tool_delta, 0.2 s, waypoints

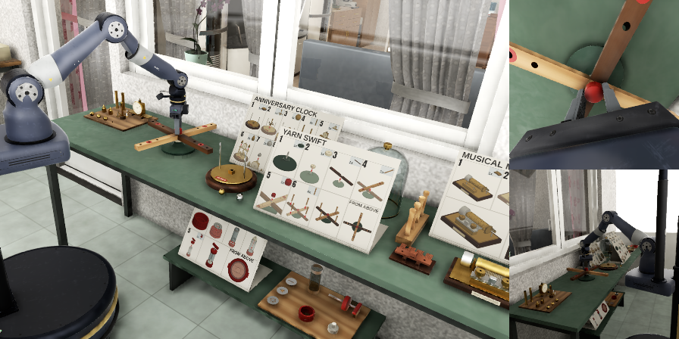R -287 708 1783, 0 100 0, 4 0 100, 32. Base. Camera 1529, 3 44 90, 100 -6 0

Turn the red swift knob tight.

R500500500500500560489 B500500500
